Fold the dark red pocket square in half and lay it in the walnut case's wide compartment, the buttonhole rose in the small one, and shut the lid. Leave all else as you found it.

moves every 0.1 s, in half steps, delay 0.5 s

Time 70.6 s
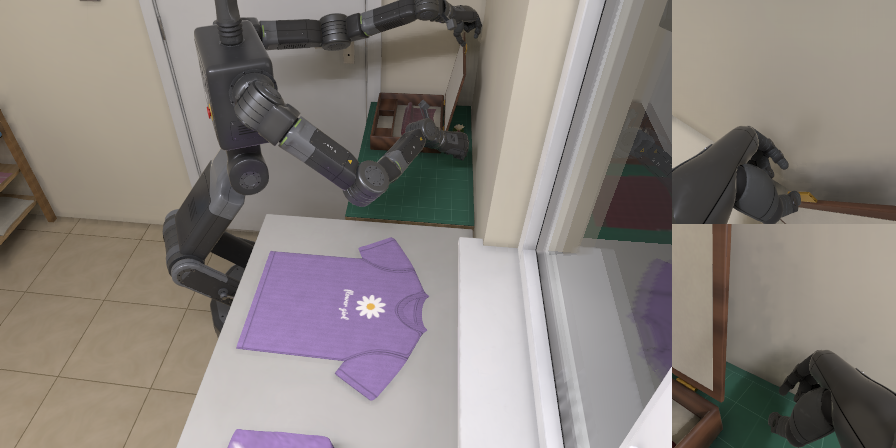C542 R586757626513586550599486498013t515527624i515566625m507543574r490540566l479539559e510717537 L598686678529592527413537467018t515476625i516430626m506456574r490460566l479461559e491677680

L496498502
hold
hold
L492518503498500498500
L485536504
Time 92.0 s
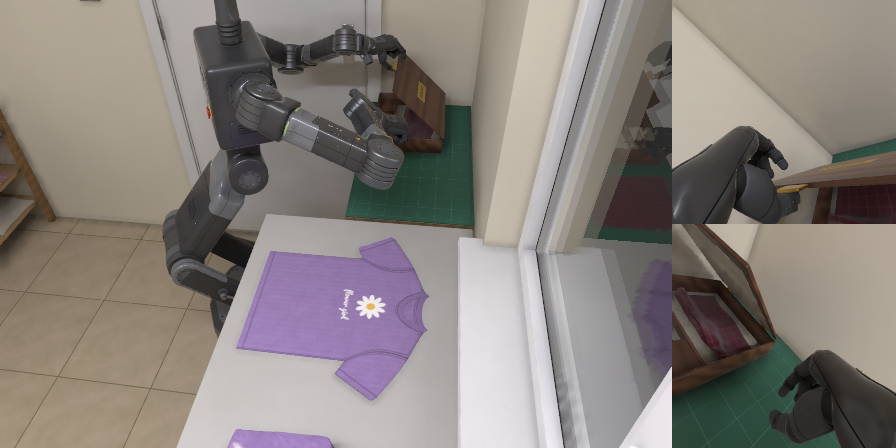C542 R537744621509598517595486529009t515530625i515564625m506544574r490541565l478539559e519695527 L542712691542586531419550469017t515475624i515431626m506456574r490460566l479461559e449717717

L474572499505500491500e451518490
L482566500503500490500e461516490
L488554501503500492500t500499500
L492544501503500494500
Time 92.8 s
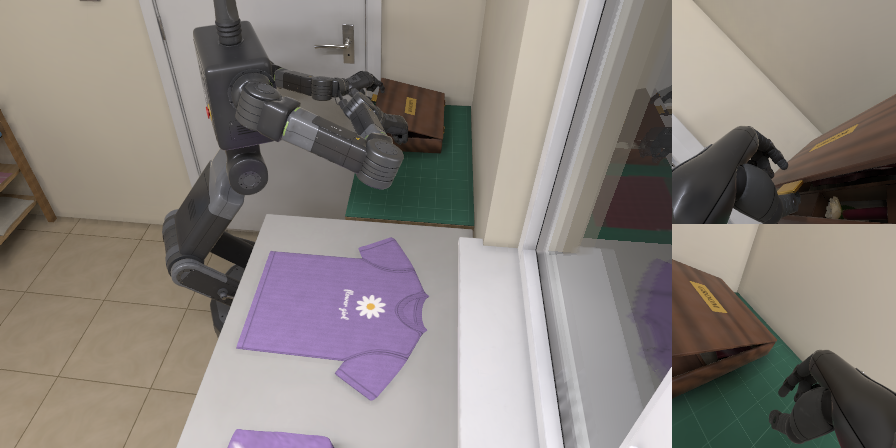C542 R537744621510598517595486529009t515530625i515564625m506544574r490541565l478539559e519695527 L526743693556575536430566473017t515475624i515431626m506456574r490460566l479461559e420727719

L500510500
L500508500500498498500
L500506498
L500506498
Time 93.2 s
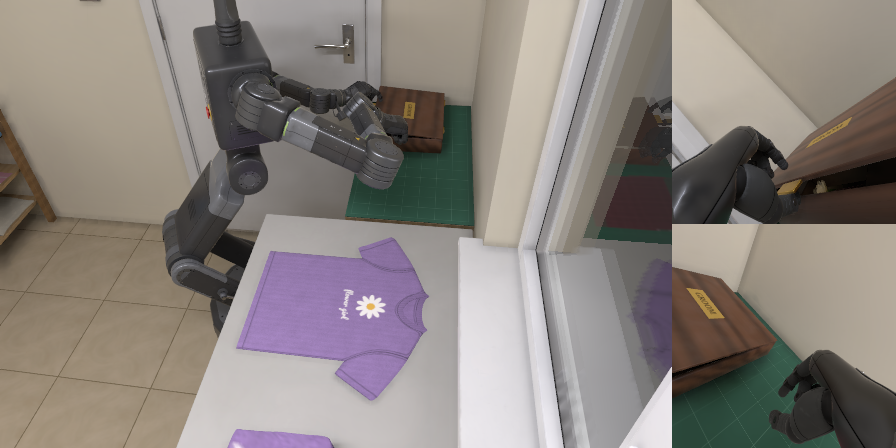C542 R537744621510598517595486529009t515530625i515564625m506544574r490541565l478539559e519695527 L525751693559572537432569474017t515476624i515431626m506456574r490460566l479461559e416729717

L500506500
L498506500t501498500
L498506500
L500506498
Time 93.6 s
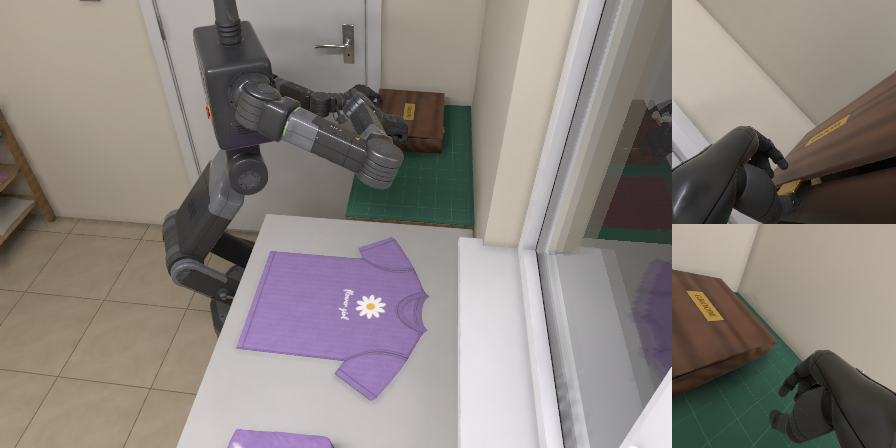C542 R537744621510598517595486529009t515530625i515564625m506544574r490541565l478539559e519695527 L525754693560571538433570474018t515476624i515431626m506456574r490460566l479461559e416730716

hold
L500500500
hold
L500498500502500498500
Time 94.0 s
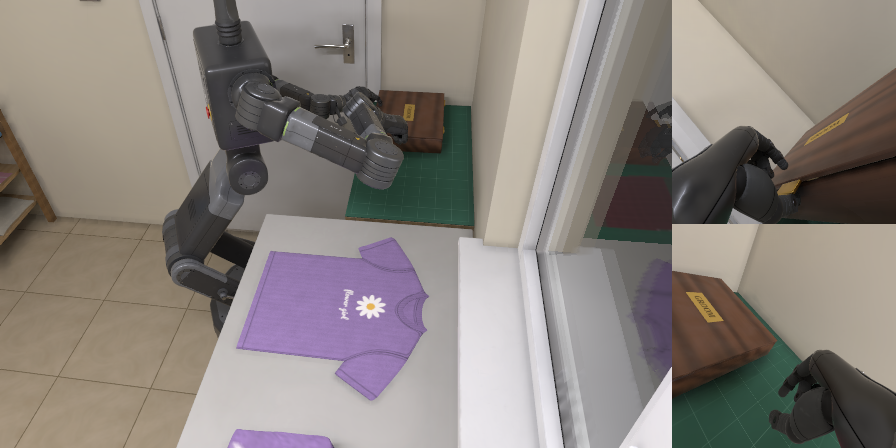C542 R537744621510598517595486529009t515530625i515564625m506544574r490541565l478539559e519695527 L525755693560571538434570474018t515476624i515431626m506456574r490460566l479461559e415731715

hold
L498498498500500500500
R500498496t500494500i500506501 L490498501
R499494490t500488500i500511501 L473498503
R496488481t500484499i499516500 L461490504t500501500e474484519
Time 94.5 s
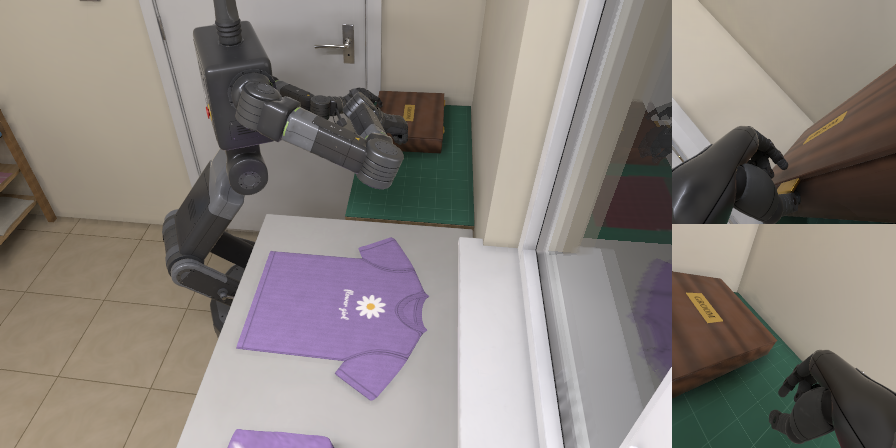C542 R537744621510598517595486529009t515530625i515564625m506544574r490541565l478539559e519695527 L525756693560571538434570474017t515475625i515431626m506456574r490460566l479461559e415731715

R495484475t500484500i499516500 L454476499e471480523
R493480471 L455460493e473480521
R495478469t500494500i500505500 L459448487
R495480471 L465448486
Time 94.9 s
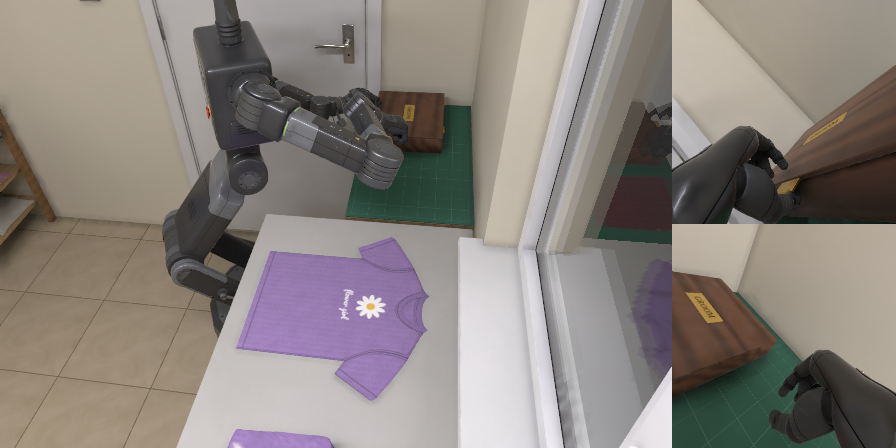C542 R537744621510598517595486529010t515529625i516565625m506544574r490541565l478539559e519695526 L524756693560570538434571474016t515475624i515431626m506456574r490460566l479461559e415731715

R496484477 L473456487
R498488484 L483470492
L492486497
hold
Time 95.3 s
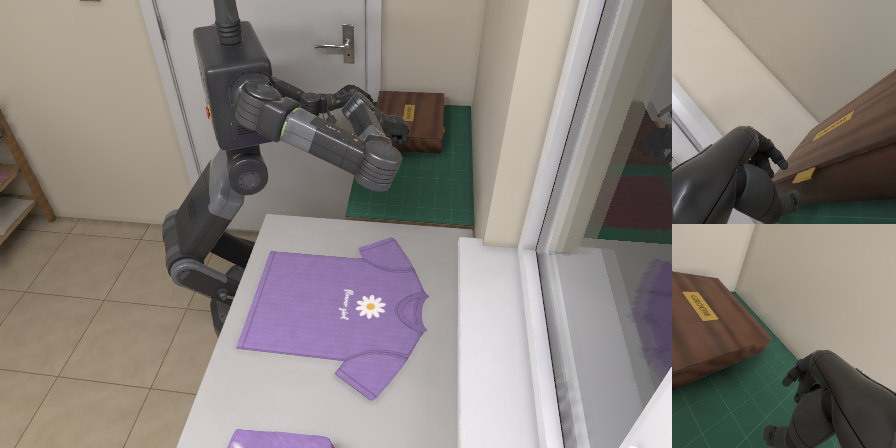C542 R536741616510598517595486529038t515511625i515583626m506544574r490541565l478539559e518693522 L515752693560570538434571474017t515476624i515431626m506456574r490460566l479461559e409727719

L500500500
hold
hold
hold
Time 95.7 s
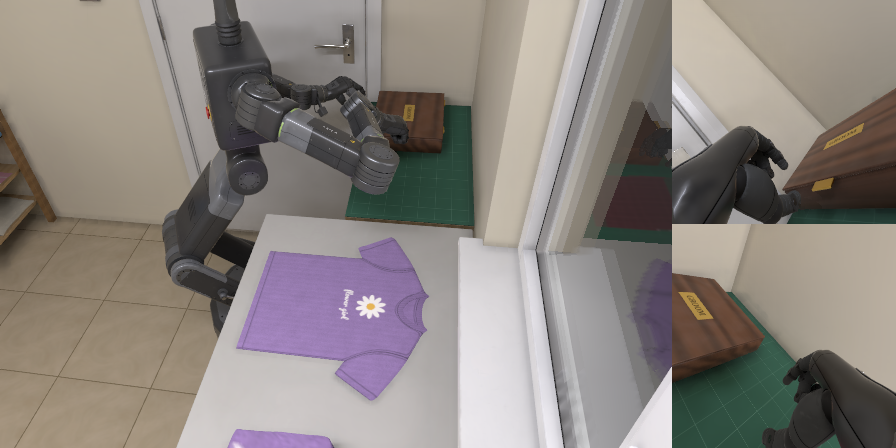C542 R535738611510598517594485529040t515509624i515584626m506544574r490541565l478539559e516690517 L510743690560570538434571474017t515476624i515431626m506456574r490460566l479461559e406725720

R502500500 L502502500
hold
hold
hold
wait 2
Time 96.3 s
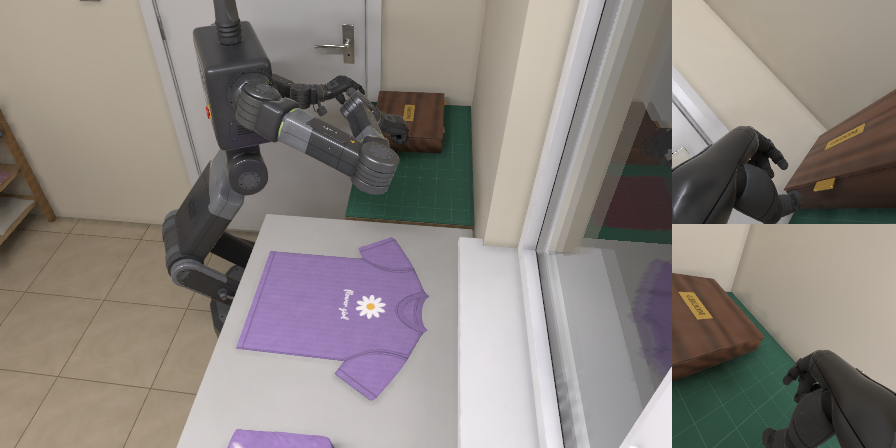C542 R535738611510598517595486529040t515509624i515584626m506544574r490541565l478539559e516690516 L509742690560570538434571474017t515476624i515431626m506456574r490460566l479461559e406725721

hold
hold
hold
hold
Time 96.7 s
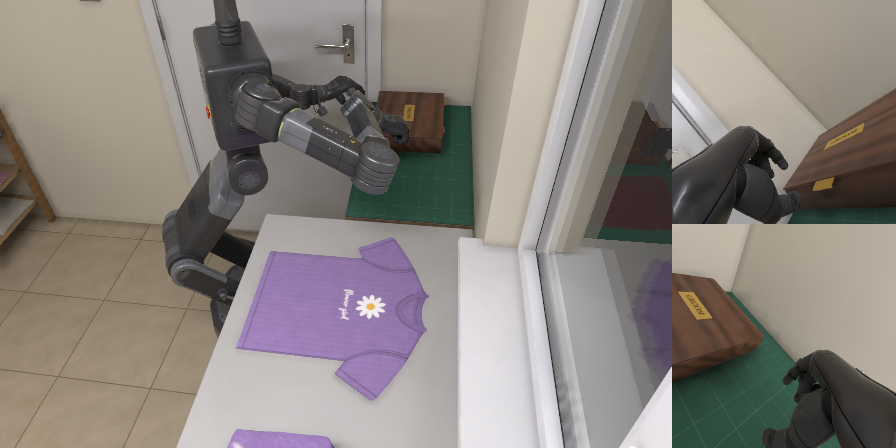C542 R535738611510598517595486529040t515509624i515584626m506544574r490541565l478539559e516690517 L510743691560570538434571474017t515476624i515431626m506456574r490460566l479461559e406725720

hold
hold
hold
hold
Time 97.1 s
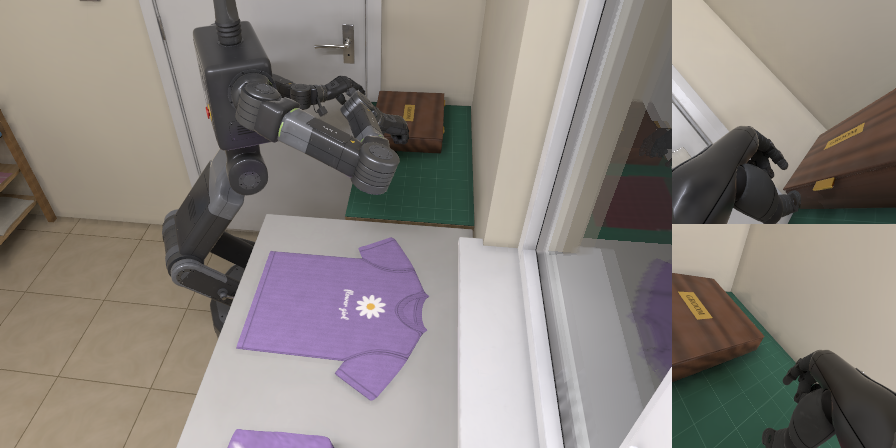C542 R535738611510598517595486529040t515509624i515584626m506544574r490541565l478539559e516690517 L509743690560570538434571474017t515476624i515431626m506456574r490460566l479461559e406725720

hold
hold
hold
hold
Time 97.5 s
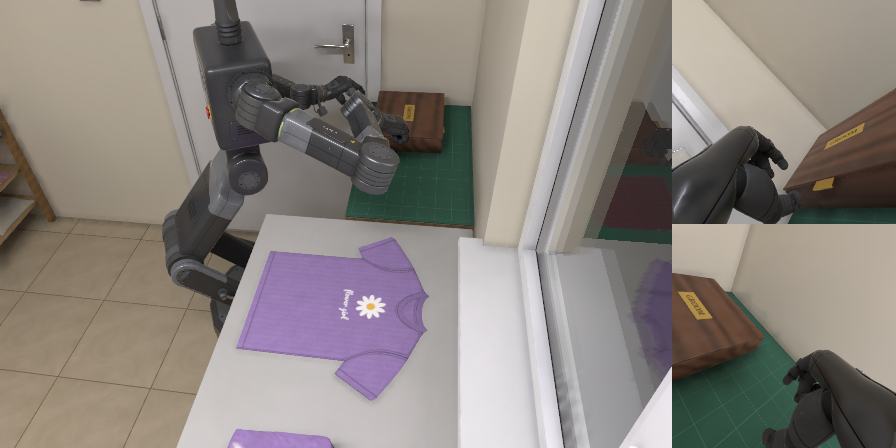C542 R535738611510598517595486529040t515509624i515584626m506544574r490541565l478539559e516690517 L509743690560570538434571474017t515476624i515431626m506456574r490460566l479461559e406725720

done
